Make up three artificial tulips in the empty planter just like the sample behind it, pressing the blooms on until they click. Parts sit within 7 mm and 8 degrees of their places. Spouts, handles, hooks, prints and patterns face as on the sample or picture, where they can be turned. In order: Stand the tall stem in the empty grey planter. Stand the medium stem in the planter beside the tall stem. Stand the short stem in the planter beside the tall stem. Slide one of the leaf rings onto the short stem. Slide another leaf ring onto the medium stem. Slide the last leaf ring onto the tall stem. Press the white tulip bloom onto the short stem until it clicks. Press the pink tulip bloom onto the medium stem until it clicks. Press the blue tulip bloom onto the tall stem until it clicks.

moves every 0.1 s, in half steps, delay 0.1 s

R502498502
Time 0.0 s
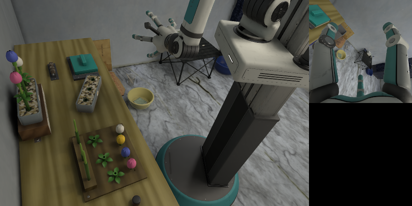C544 R513600459464530589592499538158t500410647i585472647m553573647r447573647l415472647e555482414

R502502500498502502500t500504500i496501500m498497500r502497500l504501500
R501506496493506505500t500507500i493502500m496494500r504494500l507502500
R497510485486512512500t500510500i491503500m494492500r506492500l509503500
R495516475479520516500t500510500i491503500m494492500r506492500l509503500
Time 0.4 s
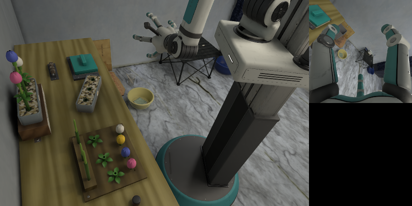C544 R512601458466532589594502535153t500416647i580474647m550568647r450568647l420474647e555482414

R492520466474524522500t500509500i490503500m494492500r506492500l510503500
R489522459471526523500t500506500i490504500m494491500r506491500l510504500
R488520455469528523500t500505500i490504500m494491500r506491500l510504500
R487518451469530523500t500505500i490504500m494491500r506491500l510504500
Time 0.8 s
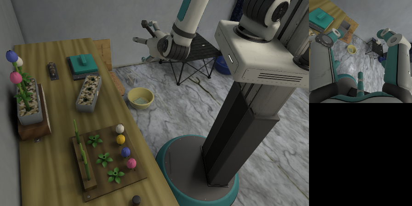C544 R510607448478547586596526511126t500427647i567479647m541556647r459556647l433479647e555482413

R485514446469530523500t500506500i490503500m493491500r507491500l510503500
R484512442469528523500t500507500i489503500m493491500r507491500l511503500
R483508438469528523500t500508500i489503500m493491500r507491500l511503500
R483506436469530523500t500509500i489503500m493491500r507491500l511503500
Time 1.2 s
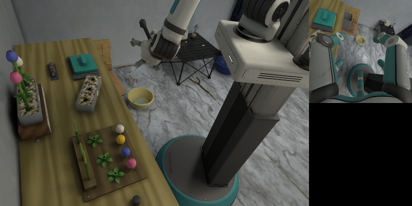C544 R506610435486562577589542482103t500435647i554482647m533546647r467546647l446482647e557482412

R482506434469530523500t500509500i489504500m493491500r507491500l511504500
R479504429470530521500t500509500i489504500m493491500r507491500l511504500
R477502427470530521500t500509500i489504500m493490500r507490500l511504500
R475502424468530520500t500509500i489504500m493490500r507490500l511504500
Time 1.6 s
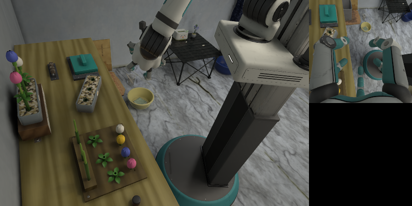C544 R501612418491576564574548453078t500446647i542487647m525535647r475535647l458487647e558481411

R474500420468530520500t500510500i488504500m493490500r507490500l512504500
R473498418468530519500t500511500i492502500m496495500r504495500l508502500
R473498418468530519500t500511499i494502499m496495499r504495499l506502499
R471498417468532517500t500511499i496501499m497496499r503496499l504501499
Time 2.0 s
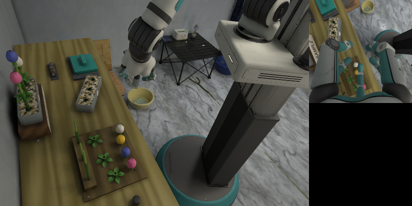C544 R496612402492587549556544430057t500458647i531490647m520527647r480527647l469490647e558482410

R469498415468530517500t500511500
R469498415469530515500t500503499i493502498m496494498r504494498l507502498
R471498417469530515500t500510495i482506492m489485492r511485492l518506492
R469500417469530515500t500502500i500500501m501500500r499500500l500500501
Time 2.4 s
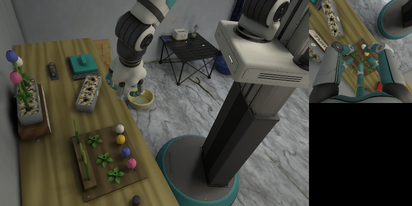C544 R488613382490595530532531410042t500468646i526492646m516522646r484522646l474492646e556484407

R469500417469528513500t500502500i499500500m500499500r500499500l501500500
R469502417468528510500t500507498i494502497m496495497r504495497l506502497
R467502417468530510500t500499502i505498502m503505503r497505503l495498502
R467504417468530510500t500498502m504506503r496506503
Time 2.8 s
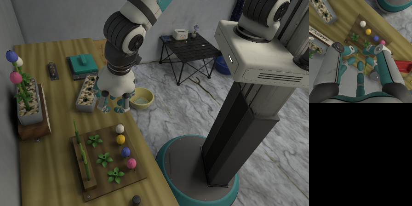C544 R480613360485599507505508400027t500475644i518494643m511516643r489516643l482494643e553488403

R468504419468528510500
R470504421468528508500
R470502429470526507500
R474502440475522505500i501500500l499500500
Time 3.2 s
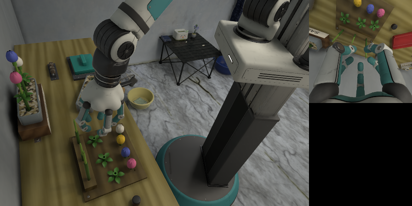C544 R472615341479597489484485402042t500471647i527491647m517523647r483523647l473491647e551493399

R483500458481514505500
R491498474487508502500
R496498487494506501500
hold
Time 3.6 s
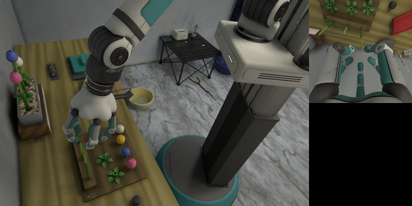C544 R469615334476595481476476406042t500471647i528491647m517523647r483523647l472491647e549496398

hold
hold
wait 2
R505496505
R505494505
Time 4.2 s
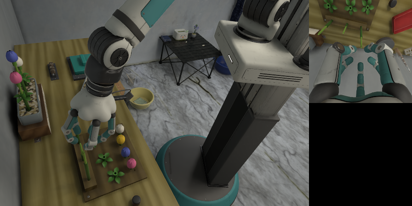C544 R469615334476595481476475406042t500471647i528491647m517523647r483523647l472491647e549495398

hold
hold
hold
R500518500t500504500i497501500m498497500r502497500l503501500
R498542498t500505500i495502500m497496500r503496500l505502500
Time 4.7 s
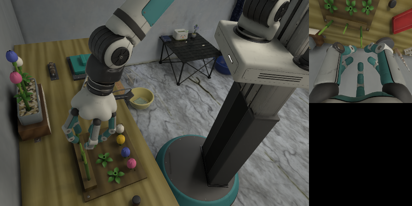C544 R469615334476595481476475406042t500471647i528491647m517523647r483523647l472491647e550495398

R495572493498498500500t500505500m497496500r503496500
R492590490t500505500i495502500m497496500r503496500l505502500
R495596495t500505500i495501500m497496500r503496500l505502500
R500588498t500505500i495501500m497496500r503496500l505501500
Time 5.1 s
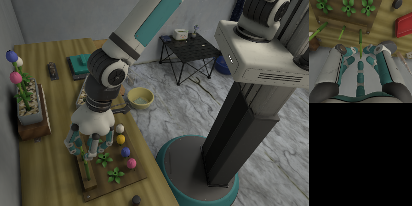C544 R467632332476595480476475406030t500477647i522493647m513519647r486519647l478493647e543508392

R504564501t500505500i495502500m497495500r503496500l505501500
R504538503t500505500i495502500m497495500r503495500l505502500
R502514502t500505500i495502500m497495500r503495500l505502500
R502502502t500505500i494502500m497495500r503495500l506502500
